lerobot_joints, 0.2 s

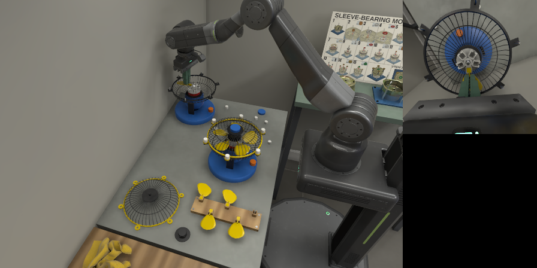R joints 13 58 52 0 69 5, 696 -211 161, 3 0 -100, 30 95 1, 2. Torso joints 482. Base. Camera 287 779 862, 24 -68 -69, -95 -31 -2
{"j1.pos": 12.9, "j2.pos": 57.8, "j3.pos": 51.8, "j4.pos": 0.4, "j5.pos": 68.8, "j6.pos": 4.5, "grip.pos": 2, "t1.pos": 481.8, "forward.pos": 0.0, "left.pos": 0.0, "turn_left.pos": 0.0}

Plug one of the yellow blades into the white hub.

{"j1.pos": 12.9, "j2.pos": 57.6, "j3.pos": 52.5, "j4.pos": 0.3, "j5.pos": 67.9, "j6.pos": 4.8, "grip.pos": 0, "t1.pos": 481.8, "forward.pos": -0.1, "left.pos": 0.0, "turn_left.pos": 0.0}
